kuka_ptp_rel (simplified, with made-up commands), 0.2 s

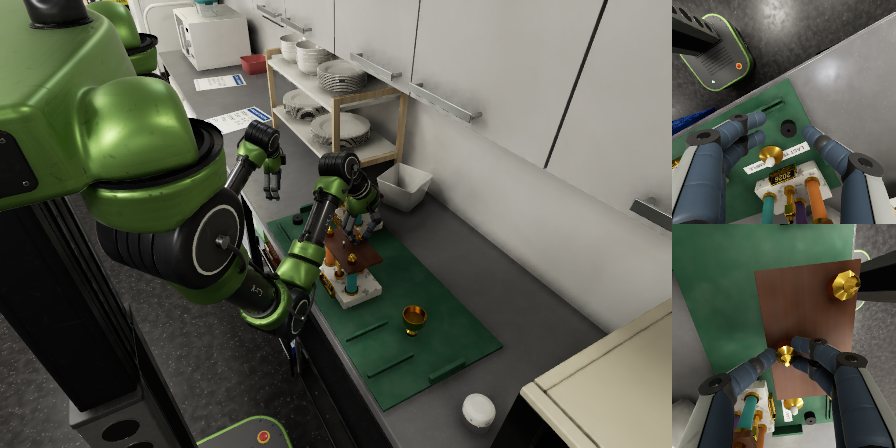R joints -39 22 101 -24 -92 -148, 518 82 1162, -4 -1 -100, -100 1 4, 15, tips 0 -16 145, 12 16 147, -12 15 147. L joints 26 -3 130 -19 -91 -156, 402 421 1143, 0 0 -100, 55 84 0, 39, tips 0 28 145, 12 -28 147, -12 -28 146. Torso joints 827. Base. Camera 82 -623 1856, 36 70 -62, 89 -46 -1

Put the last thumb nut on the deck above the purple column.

R: PTP_REL {A1 -1.29, A2 2.04, A3 -3.31, A4 -8.85, A5 -6.59, A6 14.83}
R: GRIP(0.4)
L: GRIP(39.0)
